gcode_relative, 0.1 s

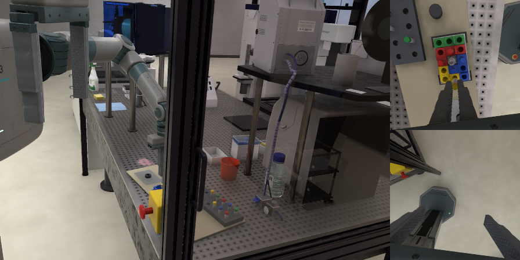R 358 -219 1446, 0 0 -100, 0 -100 0, 128. L 371 518 960, 0 0 -100, -74 -67 0, 12. Base. Camera 623 -692 1597, -11 93 -34, 99 14 7

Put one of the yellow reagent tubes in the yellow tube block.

T2 G91 G1 X0.5 Y0.1 Z-7.5 A0.0 B0.0 C0.0 S0.0
